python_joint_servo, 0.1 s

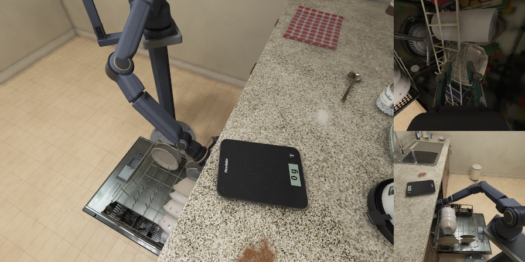R joints 38 104 52 73 59 6 -66, 684 95 710, 58 59 -57, 40 40 82, 32. Camera 913 -121 1414, -54 20 -82, 33 95 1
arm.servo_j([0.655, 1.822, 0.904, 1.276, 1.036, 0.104, -1.150])
arm.gripper.move(0.032)

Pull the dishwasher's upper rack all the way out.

arm.servo_j([0.523, 1.827, 0.830, 1.133, 1.135, 0.185, -1.138])
